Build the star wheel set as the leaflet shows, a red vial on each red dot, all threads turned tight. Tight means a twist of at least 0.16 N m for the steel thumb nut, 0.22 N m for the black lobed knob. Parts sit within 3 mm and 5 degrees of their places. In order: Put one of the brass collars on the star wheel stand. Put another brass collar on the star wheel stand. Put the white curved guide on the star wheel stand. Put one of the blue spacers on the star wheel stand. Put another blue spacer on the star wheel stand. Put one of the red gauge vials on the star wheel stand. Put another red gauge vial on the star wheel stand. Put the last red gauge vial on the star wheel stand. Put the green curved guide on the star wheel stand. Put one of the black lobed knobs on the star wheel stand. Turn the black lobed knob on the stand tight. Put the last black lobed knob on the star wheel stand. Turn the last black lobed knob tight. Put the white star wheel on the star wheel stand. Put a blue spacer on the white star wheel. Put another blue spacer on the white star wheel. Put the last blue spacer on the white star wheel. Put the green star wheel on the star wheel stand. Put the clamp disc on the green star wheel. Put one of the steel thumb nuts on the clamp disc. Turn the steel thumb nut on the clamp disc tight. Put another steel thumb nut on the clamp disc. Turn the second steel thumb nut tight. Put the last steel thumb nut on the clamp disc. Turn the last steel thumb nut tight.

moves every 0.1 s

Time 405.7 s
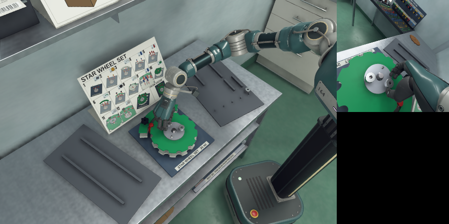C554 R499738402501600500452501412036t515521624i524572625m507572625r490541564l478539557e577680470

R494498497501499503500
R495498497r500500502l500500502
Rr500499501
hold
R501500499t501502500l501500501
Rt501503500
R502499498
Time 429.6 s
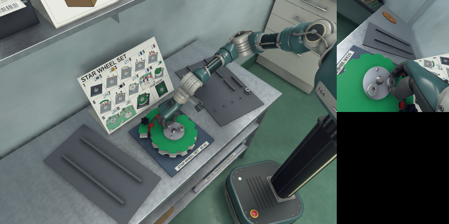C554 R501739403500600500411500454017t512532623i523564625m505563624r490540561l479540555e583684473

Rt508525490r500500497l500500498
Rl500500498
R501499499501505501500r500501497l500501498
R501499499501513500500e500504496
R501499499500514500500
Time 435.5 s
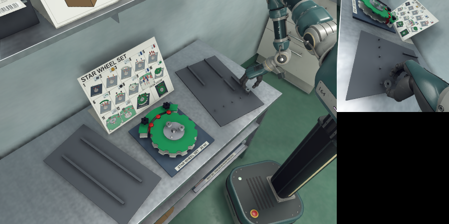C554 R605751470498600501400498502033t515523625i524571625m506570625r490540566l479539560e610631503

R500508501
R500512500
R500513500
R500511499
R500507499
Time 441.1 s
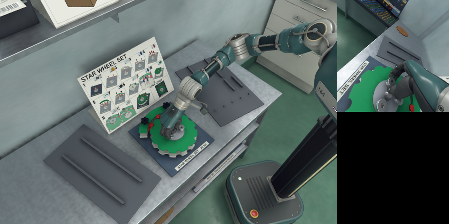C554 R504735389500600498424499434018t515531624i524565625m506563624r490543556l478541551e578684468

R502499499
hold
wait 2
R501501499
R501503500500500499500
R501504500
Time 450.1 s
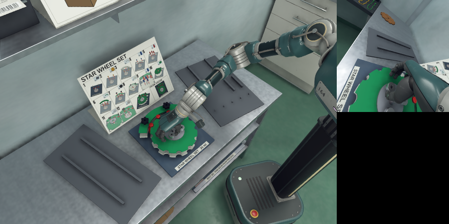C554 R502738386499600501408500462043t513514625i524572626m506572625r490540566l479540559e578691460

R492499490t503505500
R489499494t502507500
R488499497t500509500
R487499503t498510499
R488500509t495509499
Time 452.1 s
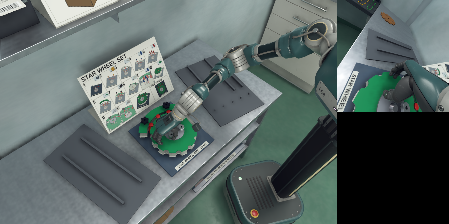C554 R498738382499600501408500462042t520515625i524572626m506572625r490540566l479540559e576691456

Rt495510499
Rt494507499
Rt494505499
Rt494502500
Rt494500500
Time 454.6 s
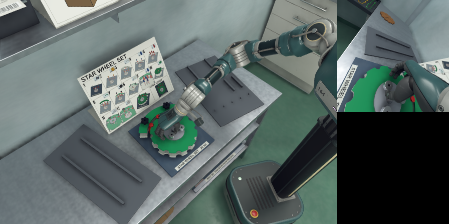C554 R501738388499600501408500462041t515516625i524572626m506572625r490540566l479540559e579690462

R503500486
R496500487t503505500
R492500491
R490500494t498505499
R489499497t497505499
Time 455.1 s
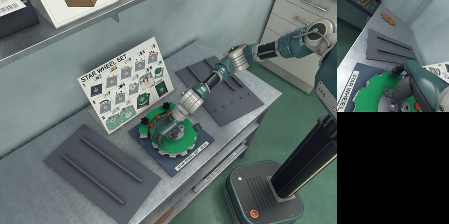C554 R498738382499600501408500462037t521520625i524572626m506572625r490540566l479540559e576691457

R488499502t495505499
R489500507t494503500
R493500512t492502500
R499500516t492500500
R506500515t492497500
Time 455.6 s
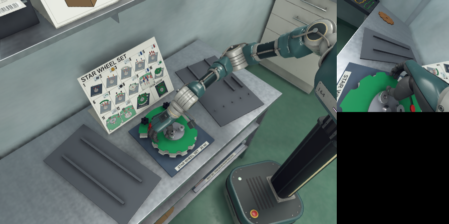C554 R494738387499600501408499462029t515528623i524572626m506572625r490540566l479540559e575690457

R511499511t494494500
R514499506t496492501
R515500502t499491501
R514500497t502494501
R513500493t504496501
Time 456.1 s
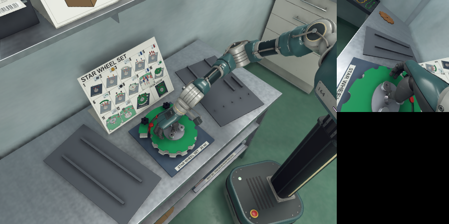C554 R500738389499600501408499462037t510520624i524572626m506572625r490540566l479540559e578690462

R509501489
R504502487t506499500
R498500487t505502500
R493499490t504504500
R490499493t503507499
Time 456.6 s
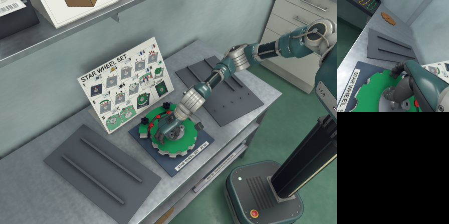C554 R500739383499600501408500462043t517514625i524572626m506572625r490540566l479540559e577691458

R489500496t500509499
R487499500t498510499
R486499505t496510499
R490499512t495507499
R496499516t493504499
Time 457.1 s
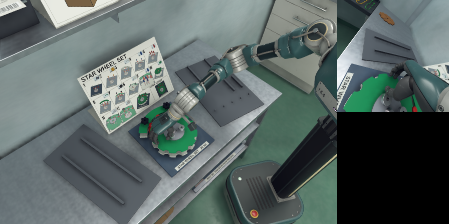C554 R494738384499600501408500462030t519527623i524572626m506572625r490540566l479540559e575691456

R504499515t493500500
R510499512t494496501
R513499508t497494501
R513499504t499491502
R510499505t501490502
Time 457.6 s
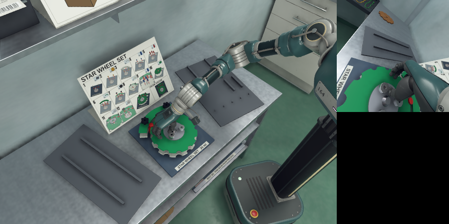C554 R498738390499600501408499462031t510526624i524572626m506572625r490540566l479540559e578690461

R507500507t503490501
R508499504t504494501
R511500499500499500500t502497500i500499500
R511501496500494500500t502496501
R509503496501488500500t501494501
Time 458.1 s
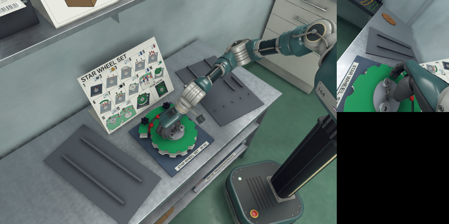C554 R502738390499600501410499456035t516522625i524572626m506572625r490540566l479540559e580689464

R506502496500484500500
R505501496500483500500t500499500
R504500496500485500500t500502500
R503500496500489500500
R503500498500494500500
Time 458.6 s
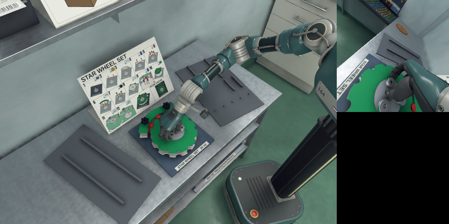C554 R504739389499600501424500435036t516521625i524571626m506572625r490540566l479540559e579686467

Rt499502499
Rt499501499
R501499499
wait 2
R501498499t500502500i500497500m500497500
Rt500507500i500491500m500492500
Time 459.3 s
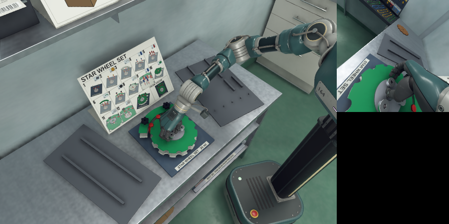C554 R504739389499600501424499435032t515523624i524570626m506570625r490540566l479540559e579686467

Rt500511500i500494500m500489500
Ri500494500m500495500
Rt500499500i499498500m501500500
Rt501508497i499493498m500496497r500500498l500500499
R501500499t502519493i498489496m500490495r500500497l500500497
hold
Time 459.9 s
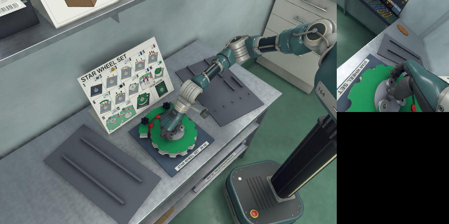C554 R504739389499600501424500435019t515529624i524563625m506563624r490540565l479540558e579686467

R501499499500501500500i498490497m499491497r500500497l501500498e498497501
R501499499500508500500r500500497l501501498
R501499499500515500500r500500497l501501498
R501499499500520500500i498489497r500500497l500500498
R501499499500521500500t502519494r500500497l500500498
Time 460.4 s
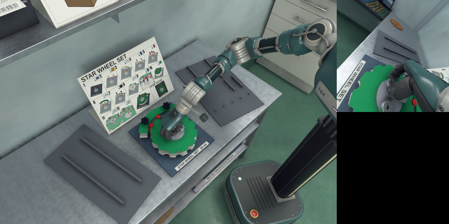C554 R504739389499600501413500450018t515530624i524563625m505562624r490540560l479540554e580688466

R501499499500520500500
R501499499500520500500t503522493i498488496m500491497r500501498l500501498
R501499499501520500500t503523492m500491496
R501499499501520500500i498487495r499501498
R501499499500520501500t504526490i498486495m500489495r499501499l500501499
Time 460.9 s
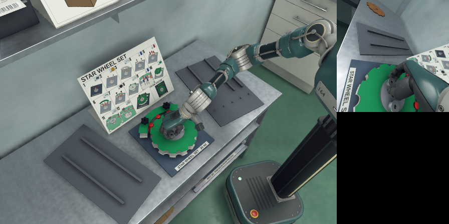C554 R504739389500600501401500485017t514530624i524562625m505562625r490541557l479541552e581694459

R502499499500520501500
R501499499501520500500r500502499
R501499499501520499500
R501499499500520500500
R501499498500520500500e496505482
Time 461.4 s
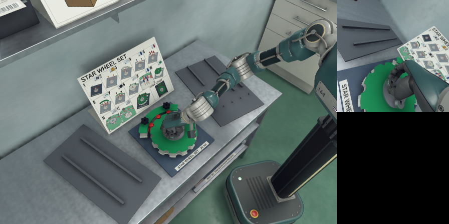C554 R505739388500600500402500522017t514530623i525562625m505561624r490543556l478542551e581699450

R501499498500520500500
R501500498501520500500
R501499499501520500500
R501499499500520500500
R501499499500520500500
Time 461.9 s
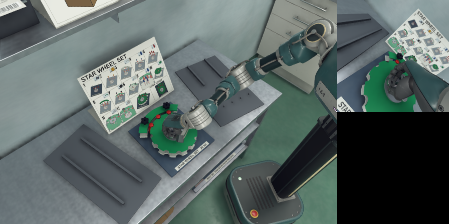C554 R505739388501600501415500552016t513530623i525562625m505562624r490543556l478542551e580702439

R501499498500519500500
R501499498500519500500t506525491i496486495
R501499498500519500500
R501499498501512500500
hold
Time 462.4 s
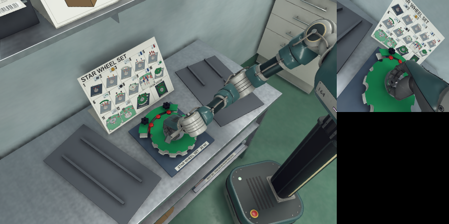C554 R505739388501600501439500579017t514530624i523563626m505562625r490543556l478542551e578703429

R501499499500500500500
hold
Rt504519494i498488496m501492497
Rt501507498i499496499m500497499
Rt500499500i500501500m500501500
Rt500499500i500501500
Rt500499500i500502500m500502500
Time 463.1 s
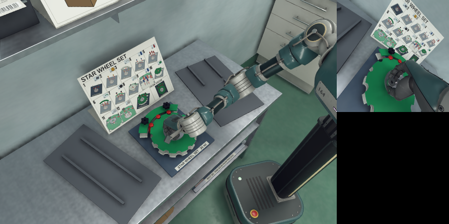C554 R505738388501600501439500579021t514528624i524565626m505564625r490543556l478542551e578703429

Rt500498500i500502500m500502500
R501500499t500494500i500506500m500505500r500499501l500499501
Rm501507500r500497503l500500503
Rt501497501r500498506l500499504
Rm501502500l501497504
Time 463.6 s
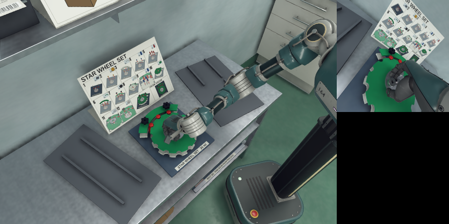C554 R505739388501600500438500579033t514523624i524571626m506571625r490540561l478541554e578703429

R501499500500499500500t501500500r500500503l501498504
R501499500500496500500r500500502l500499504e498498507
R501500500500492500500r500500502
R501500499500487500500r500500502l500500502
R502499499500483500500r500500502
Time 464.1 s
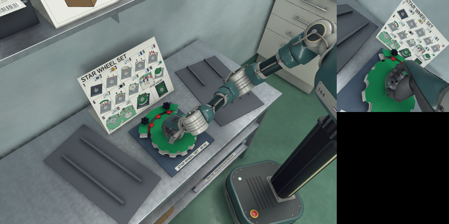C554 R505739388501600501428500569033t515523624i524571626m506571625r490540564l478539559e578703433

R502499499500481500500r500500502
R501499500500481500500
R501500500500481500500
R501500500500481500500
R501499500500481500500
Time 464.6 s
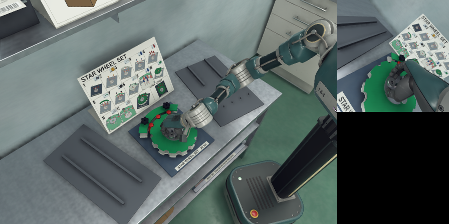C554 R505739388501600501408500540033t515523624i524571626m506571625r490540566l478539560e580701443

R501499500500481500500e501492521
R501499500500482500500
R501499499499482500500
R501500499499481500500
R501499500500481501500
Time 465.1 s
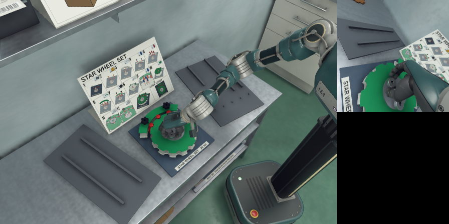C554 R504739388500600501400500507033t515523624i524571626m506571625r490540566l478539560e581698453

R501499500500481501500
R501499499500481500500
R501499499500482500500
R501499500500482500500
R501500500500481500500
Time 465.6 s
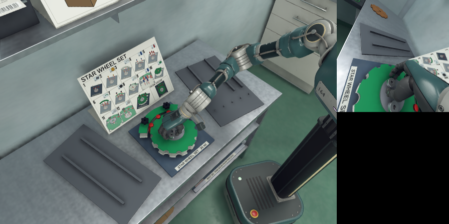C554 R504739389499600502404500473033t515523624i524571626m506571625r490540566l478539560e581693461

R501500500499481500500
R501499500499482500500
R501499500500482500500
R501499499500482500500
R501499499500484500500
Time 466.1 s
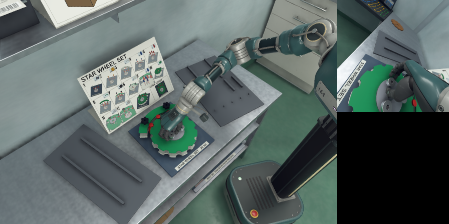C554 R504739389499600501418500443033t515523624i524571626m506571625r490540566l478539560e580688466

R501499499500488500500
R501500499500492500500
R501500500
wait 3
R502499499
R502499499500499500500t500502500i500495499m500498500
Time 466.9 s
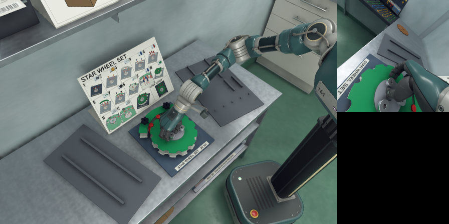C554 R504739389499600501424500435033t515523624i524571626m506571625r490540566l478539560e579686467

Rt500507500i500493499m500492500
Rt500510500m500490500
Rt500503500i500496500m500495500
Rt500499500i500501500m500499500
Rt501509497i499496499m500495498r500500499l501500499
Rt502521493i498491497m500490495r500500497l501500497
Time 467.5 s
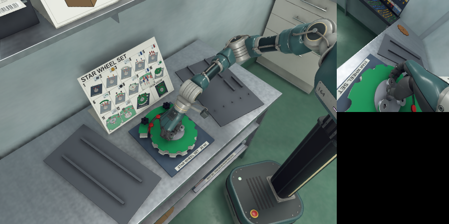C554 R504739389499600501425500434021t515528624i524565625m506564626r490540566l479539559e579686467

Rt503527490i498487496m500487494
R501499499500502500500r500500497l501500497
R501499499500509500500m499487495r500500497l500500498e501501500
R501499499500516501500i498488496l500500498
R501499499500519501500r500500497l500500498
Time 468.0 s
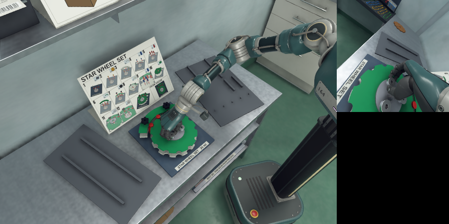C554 R504739389499600501417499444017t515530624i524563625m506562625r490540561l479539555e579687467

R501499499500520500500
R501499499500520500500t502518494i498491497m500492496r500501497l500501498
R501499499500520500500t503519494l500501498
R501499499500520500500t504521493i498490497m500490496
R501499499501521500500t506524491i498489496m500488495r499501499l500501499
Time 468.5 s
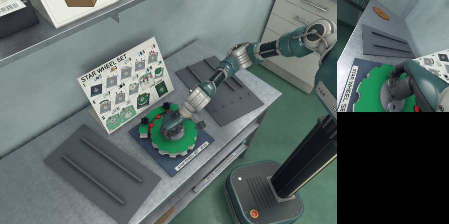C554 R505739388499600500403499477017t511531623i524563625m505562625r490541557l479540552e581693461

R501499500501521500500t508526491i498488496l500501499
R501499499500520500500r500501499
R501499498500520500500r500501499l500501499
R501499498501520500500
R501499498501520500500t511525490r500501499e496506482
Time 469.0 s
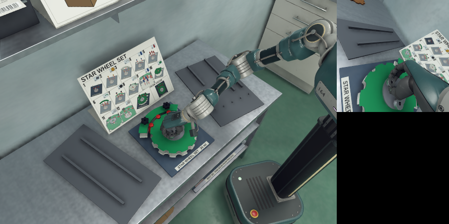C554 R505739389500600501401500514016t509531623i524562624m506562625r490542556l478542551e581698452

R501499498500519500500
R501499498500512500500
Rt514525490
R501499498
hold
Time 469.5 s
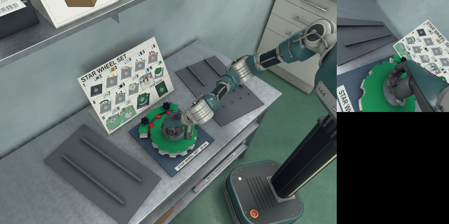C554 R505739389500600501405500531014t509532623i525563625m505561624r490543556l478542551e581700448

R501499497500502500500t515524490i497487495
R501499497500508500500
R500499497500514500500
R500499497500511500500t516524490
hold
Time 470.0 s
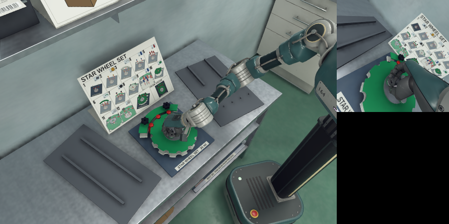C554 R505739389500600501411500545014t510532623i525563625m505560624r490543556l478542551e580701444

hold
Rt513519493i497489496m500494497
Rt505507499i499496499m500498499
Rt500499500i500501500m500501500
Rm500501500
Rt501499500i500502500m500502500
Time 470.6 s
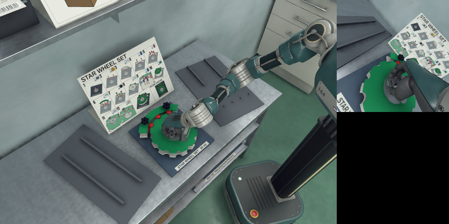C554 R505739389500600501411500545018t508530623i525565625m505561624r490543556l478542551e580701443

Rt502498500i500503500m500503500
Rt503494500i500506500m500507500r500499502l500499501
Rt505493501m501509501r500497503
Rt506494501i499503501m501508501r500498506l501498505
Rt504498501m501503501r500499504l501499503
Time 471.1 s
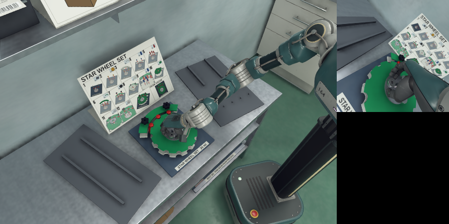C554 R505739388500600501411500545034t514522624i524571625m506572625r490540560l478540554e580701443

Rl501499506
Rr500501504
Rr500500504l500499504
hold
Rr500500502
hold
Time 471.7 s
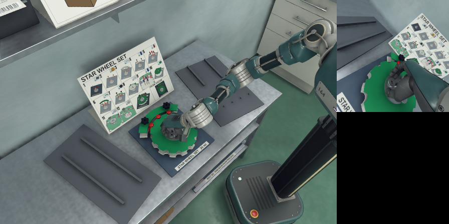C554 R505739388500600501411500545033t515523624i524571626m506571625r490540566l478539559e580701443

R501499499500497500500
R501499499500492500500
R502499500500488500500
R502500500500485500500
R501500499500484500500
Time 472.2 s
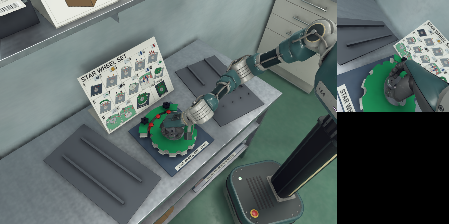C554 R505739388500600501404500527033t515523624i524571626m506571625r490540566l478539560e581700448

R501499499500483500500
R501499500500483500500e499491518
R501499500500483500500
R500499500500485501500
R501499499500486500500
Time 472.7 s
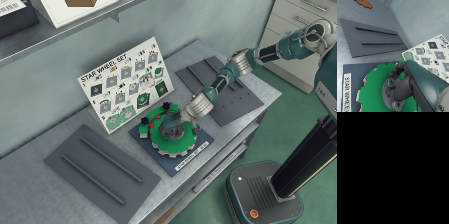C554 R505739389499600501400499498033t515523624i524571626m506571625r490540566l478539560e581696456

R502499499500489500500
R501499500500493500500
hold
hold
hold
Rt500505500i500494500m500494500
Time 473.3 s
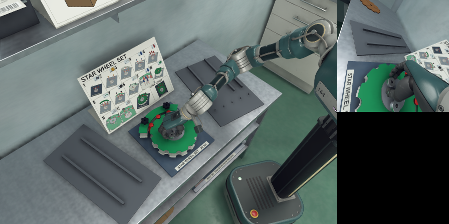C554 R505739389500600501401500489033t515523624i524570626m506571625r490540566l478539560e581695458

R501499499499501501500t500511500m500489500
R501499499499508501500i500494500m500494500
R501500499500516500500t500504500i500494500m500495500
R501500499500520500500t501507498i499495499m500496498r500500499l500500499
R501500499500519500500t503516495i498491497m499491496r500500497l501500497
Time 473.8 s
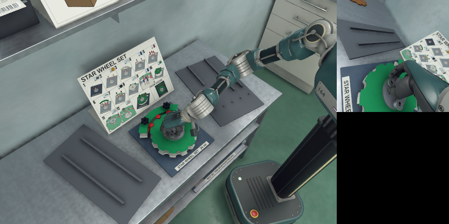C554 R505739389499600500401499512019t513529625i524563626m506563626r490540566l478539559e581698454

R501500499500512500500t505526490i498488495m499487494
Rt506527489i498488495r500500497l501501497
Rt508528489i498486495m500486494r500500497l501501497
hold
R501499499501501500500m499485494r500500497l500500498
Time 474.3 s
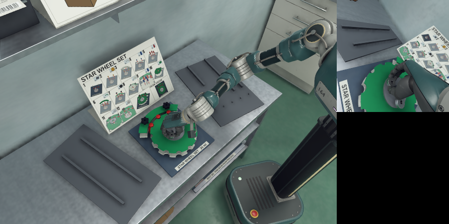C554 R505739389500600500402500519017t512531624i524562625m507562625r491540561l479540554e581699451

R501499499500508500500l500500498
R501499499500515500500t508528489r499500497l500500498e496502487
R501499499500512500500
Rt511527490r500501498l500501499
hold
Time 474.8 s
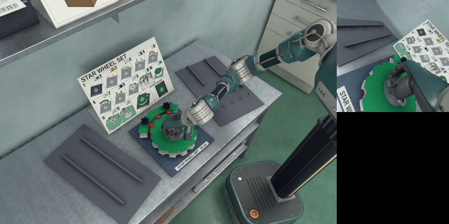C554 R505739388500600500405500532016t510531624i524562625m505563626r490541557l479541552e580700447

Rt513525491i497488497m500486494l500501499
R501499499500502500500t513524491i497489496m500487494r499501499l500501499
R501499499500509500500t513523492
R501499499500515500500t513522492i498490496m499488494r500501499
R501499499500512500500t514522493i498490497m499488495r500502499
Rt515523492
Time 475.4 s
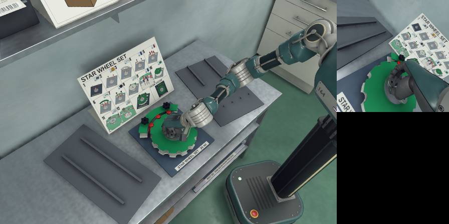C554 R505739388500600500410500544017t510530624i524562625m506563625r490542556l478542551e580701443

Rt515525491i498488496m500487494
R501499498500501500500
Rt514524492m500491496
R500499497500502500500
R500499497500508500500
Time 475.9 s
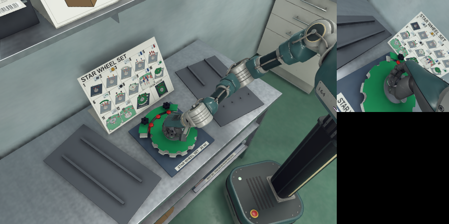C554 R505739389500600500412500547016t512531624i525562626m505560625r490543556l478542551e580701443

R500499497500514500500t514522492m500492497
R500499497500512500500
Rt514520493i496488496m500493497
hold
Rt505521493m501490496
Rt504517495i498490497m501492497
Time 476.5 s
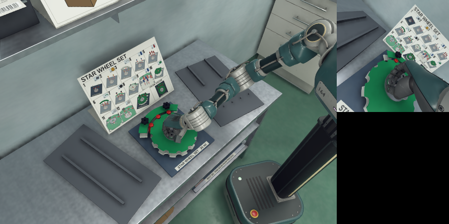C554 R505739388501600500419500559018t518530625i525563626m505562625r490543556l478542551e579702438

Rt501506499i499497499m500497499
Rt500499500i500501500m499500500
Rm500501500
Rt501499500i500502500m500502500
Rt501498500i500502500m500503500
Rt500495500i500506500m500506500r500499501l500499501
Rt498494500i499506500m501508500r500499502
Rr500498506l501498505
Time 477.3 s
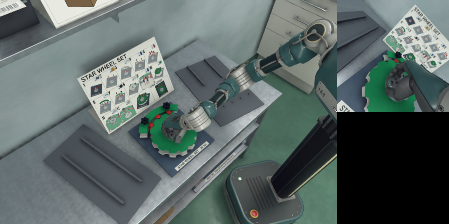C554 R505739388501600500419500559032t517523625i524570626m505571626r490542557l478541552e579702438

Rt498498500m501502500r500499504l501499504
R501498500t498500500r500499507l501498504
R501492500m501499500r500499505l500499504
R501483500t499498500i500502500m501501500r500499503l500500504
R502469499t500495500i500505500m500505500r500500502l500500502
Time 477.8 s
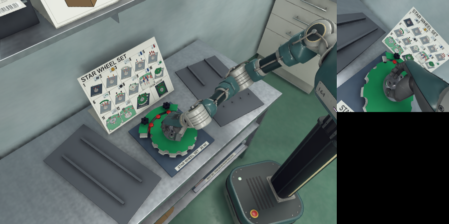C554 R505734388501600500419500559036t515522625i524572626m506572626r490540565l478539559e579701438

R505457499r500500501
R512453499e488490503
R519456498e488488506
R522468497e483478517
R522481496e471456533
